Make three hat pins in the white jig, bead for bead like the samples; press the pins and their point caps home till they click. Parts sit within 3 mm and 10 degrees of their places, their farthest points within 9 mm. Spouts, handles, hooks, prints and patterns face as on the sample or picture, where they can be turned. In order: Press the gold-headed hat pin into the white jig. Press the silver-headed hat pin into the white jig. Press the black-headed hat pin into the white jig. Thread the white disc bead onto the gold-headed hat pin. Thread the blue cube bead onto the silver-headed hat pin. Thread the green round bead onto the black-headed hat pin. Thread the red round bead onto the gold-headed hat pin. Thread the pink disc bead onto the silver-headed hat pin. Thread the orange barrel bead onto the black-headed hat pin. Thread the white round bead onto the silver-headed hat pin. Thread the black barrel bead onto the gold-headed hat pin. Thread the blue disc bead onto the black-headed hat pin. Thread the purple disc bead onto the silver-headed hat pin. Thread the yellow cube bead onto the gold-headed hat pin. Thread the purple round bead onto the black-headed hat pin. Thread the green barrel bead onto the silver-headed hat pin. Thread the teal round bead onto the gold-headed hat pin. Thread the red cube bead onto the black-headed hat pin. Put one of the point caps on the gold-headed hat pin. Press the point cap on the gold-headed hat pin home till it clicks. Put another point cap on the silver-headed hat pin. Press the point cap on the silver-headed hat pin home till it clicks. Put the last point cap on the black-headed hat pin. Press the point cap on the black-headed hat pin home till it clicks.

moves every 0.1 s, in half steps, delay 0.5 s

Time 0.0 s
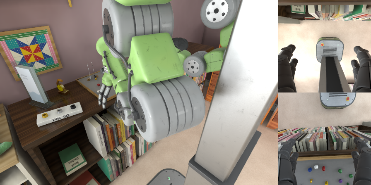C533 R510606457500600500427500432126t518426647i518574647m482574647r482426647e563564406 L468606402500600500573500568126t518574647i518426647m482426647r482574647e498565334

R501498498 L501498498
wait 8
R502500501
R505500512502504501500
R510502529502510501500
R523502558500518500500
R536504582500526500500
R549506591500530500500
R558506586502530501500 L503500499
R570504576502530501500
R579504565503530499500
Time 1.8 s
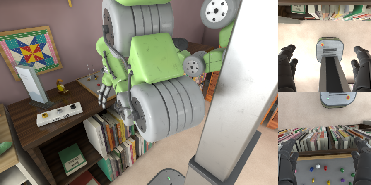C533 R511606459500600500425500434126t518426647i518574647m482574647r482426647e563565407 L468606402500600500573500568126t518574647i518426647m482426647r482574647e498565334

R586504556503530499500
R592506545501530498500
R596506536501530498500
R599506530501530498500
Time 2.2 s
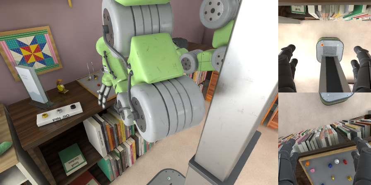C533 R520608477500600500413499450126t518426647i518574647m482574647r482426647e561565415 L468606402500600500573500568126t518574647i518426647m482426647r482574647e498565334

R600504522501530498500e524500501
R602504514501530498500e525500499
R602506505501530498500e525502494
R603506499501530498500e523506494
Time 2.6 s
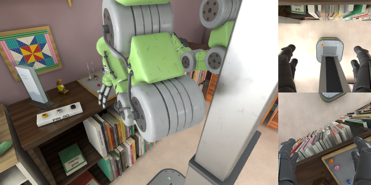C533 R537609489499600500405499470126t518426647i518574647m482574647r482426647e564566419 L468606402500600500573500568126t518574647i518426647m482426647r482574647e498565334

R602504492501530498500e522504491
R601506485500530500500e521504488
R599506479500530500500e520504486
R597506474501530498500e519504485
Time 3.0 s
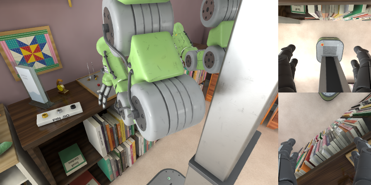C533 R557610494500600500400500491126t518426647i518574647m482574647r482426647e569566420 L468606402500600500573500568126t518574647i518426647m482426647r482574647e498565334

R595506466499530497500
R587504463499528497500
R567502468501522498500
R542502478501514498500
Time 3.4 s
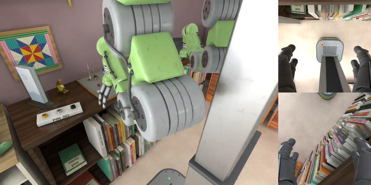C533 R578612493499600500401499513126t518426647i518574647m482574647r482426647e574567418 L468606402500600500573500568126t518574647i518426647m482426647r482574647e498565334

R519500489
hold
hold
hold
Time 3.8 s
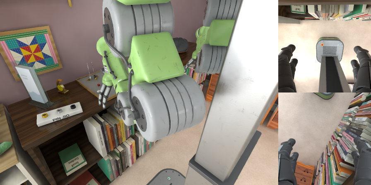C533 R598613487500600500406500533126t518426647i518574647m482574647r482426647e577568415 L468606402500600500573500568126t518574647i518426647m482426647r482574647e498565334

hold
hold
R500498496
hold
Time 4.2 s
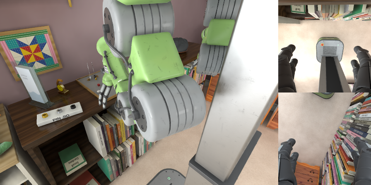C533 R603614485500600500408500539126t518426647i518574647m482574647r482426647e578569414 L468606402500600500573500568126t518574647i518426647m482426647r482574647e498565334

R500496496
hold
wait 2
L497500496
L493500496500498504500
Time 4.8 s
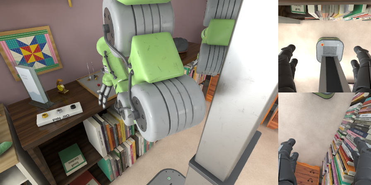C533 R603614484500600500408500539126t518426647i518574647m482574647r482426647e578569413 L468606402500600500573500568126t518574647i518426647m482426647r482574647e498565334

L486498497500494509500
L477498498502492514500
L468496498502490519500e502504496
L462494497502486523500e503500495
L454490498504484529500e503500495
L448486501506482534500e504504493
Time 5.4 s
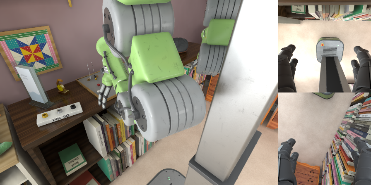C533 R603613484500600500408500539126t518426647i518574647m482574647r482426647e578569413 L468606402499600500573501568126t518574647i518426647m482426647r482574647e498565334

L441478502510480538500e504504493
L436470504514478540500e504502491
L434462508518478545500e504504491
L431450513523478549500e504504491
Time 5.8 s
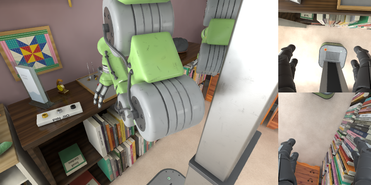C533 R603613484500600500408500539126t518426647i518574647m482574647r482426647e578568413 L461605402487599500567509574126t518574647i518426647m482426647r482574647e498566334

L432438516528478552500e505504489
L436422522536480553500e504504487
L442410527543484554500e504506487
L453398533549490555500
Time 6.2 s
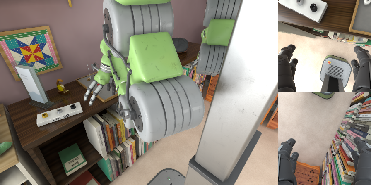C533 R603613484500600500408500539126t518426647i518574647m482574647r482426647e578569413 L447600403459591503550519584126t518574647i518426647m482426647r482574647e499566332

L466386537553496555500e503508484
L479374543557504557500e504504482
L495372547552514557500e504502482
L509382549533526561500e503508484
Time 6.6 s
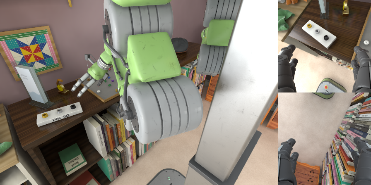C533 R603613484500600500408500539126t518426647i518574647m482574647r482426647e578569413 L434589407432573511532516593126t518574647i518426647m482426647r482574647e499567331

L520400554503532566500e503506486
L526430560470534575500
L532462567443532585500
L539494570424530592500
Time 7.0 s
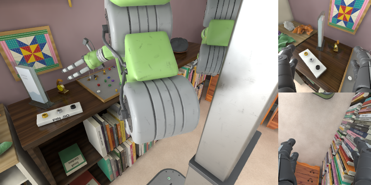C533 R603613484500600500408500539126t518426647i518574647m482574647r482426647e578569413 L425565416411535528526491596126t518574647i518426647m482426647r482574647e500568328

L551520574418530596500
L562532573419530598500
L567536568426530597500
L569532560433532596500
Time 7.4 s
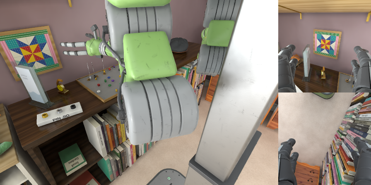C533 R603613484500600500408500539126t518426647i518574647m482574647r482426647e578569413 L430542430414490551550511586126t518574647i518426647m482426647r482574647e501570326

L565532550438532594500
L558540540440532591500
L549554531439530584500
L540564522441532571500
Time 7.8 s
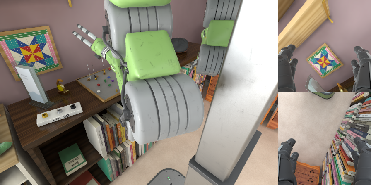C533 R603613484500600500408500539126t518426647i518574647m482574647r482426647e578569413 L439544444437476573537574556126t518574647i518426647m482426647r482574647e501570324

L533566514445532558500
L529560505449532544500
L526554497452530534500
L519550489453526528500
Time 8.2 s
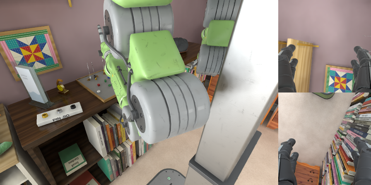C533 R603613484500600500408500539126t518426647i518574647m482574647r482426647e578569413 L454551456470482594484598514126t518574647i518426647m482426647r482574647e502570326

L510548480453522524500
L498546472454518522500
L489544463454514522500
L481542457455510520500
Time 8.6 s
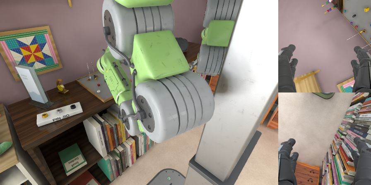C533 R603613484500600500408500539126t518426647i518574647m482574647r482426647e578569413 L463567459495515599441580485126t518574647i518426647m482426647r482574647e500566330

L472536453456506521500
L466530450459504520500
L464524447462502519500
L462518446463500517500
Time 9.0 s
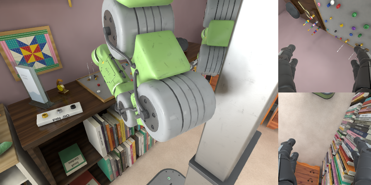C533 R603613484500600500408500539126t518426647i518574647m482574647r482426647e578569413 L464578455504546589426561472126t518574647i518426647m482426647r482574647e498562333

L461512448465498516500
L462506450470498516500
L466504452472496515500
L468500456475496515500
